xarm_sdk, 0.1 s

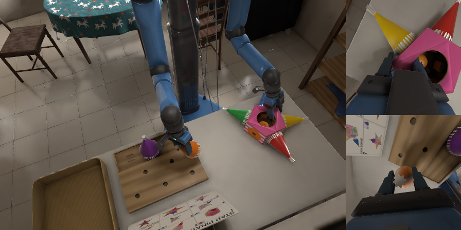R 513 -258 195, 22 8 -97, -80 -55 -23, 47. L 464 256 90, 37 14 -92, 35 -94 0, 54. Base. Camera 900 -361 1094, -53 11 -84, 35 93 -10
right.set_servo_cartesian([512.6, -257.8, 194.6, -166.9, -3.1, -56.3])
right.set_gripper_position(422)
left.set_servo_cartesian([463.8, 255.9, 89.5, -179.7, -23.5, 20.5])
left.set_gripper_position(486)
base.move(0.0, 0.0, 0.0)

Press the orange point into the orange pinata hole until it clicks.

right.set_servo_cartesian([495.4, -218.8, 183.1, -165.6, 6.5, -61.5])
right.set_gripper_position(402)
left.set_servo_cartesian([473.2, 256.3, 90.2, -179.7, -23.5, 12.0])
left.set_gripper_position(396)
base.move(0.1, 0.1, 0.0)
